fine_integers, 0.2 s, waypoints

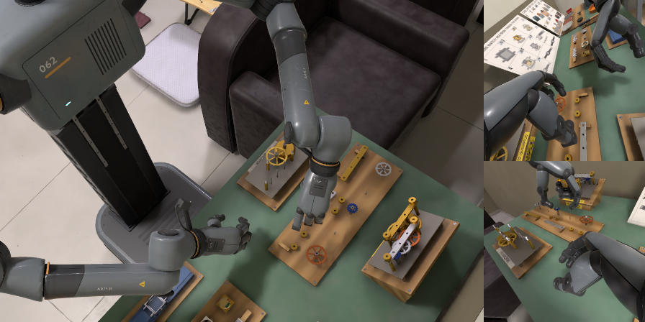R 440 20 63, -39 55 -74, 90 41 -16, 30, tips 17 23 123, 26 70 125, 6 70 125, -15 71 121. L 573 137 106, -3 -3 -100, -45 89 -1, 32, tips 17 -14 112, 27 -79 114, 6 -44 74, -13 -40 67. Base. Camera 793 -230 1158, -35 32 -88, 75 66 -7
43996,1987,6299,-13710,-20028,-3271,3002,1707,2347,12345,2560,6984,12468,560,7014,12453,-1469,7055,12118,57265,13714,10556,7139,-30178,303,3158,1718,-1359,11185,2682,-7941,11400,560,-4392,7388,-1308,-3988,6655,0,0,0

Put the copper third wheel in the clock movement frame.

44007,1984,6328,-13833,-20089,-3226,3021,1713,2319,12350,2552,6935,12494,560,6957,12458,-1496,7012,12121,63874,9928,7243,7550,-30301,336,3441,1722,-1140,11177,2704,-8120,11364,560,-4395,7427,-1313,-4048,6746,-4,2,7
